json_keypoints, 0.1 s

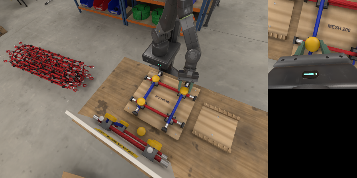R 414 349 75, 47 15 -87, 32 -95 0, 52. Base. Camera 887 381 817, -37 -37 -85, -54 83 -12
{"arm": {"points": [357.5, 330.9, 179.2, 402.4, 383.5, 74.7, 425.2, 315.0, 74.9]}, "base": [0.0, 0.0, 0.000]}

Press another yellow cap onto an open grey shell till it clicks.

{"arm": {"points": [361.7, 331.3, 167.5, 408.5, 375.8, 62.6, 425.9, 323.0, 62.8]}, "base": [0.0, -0.1, 0.000]}
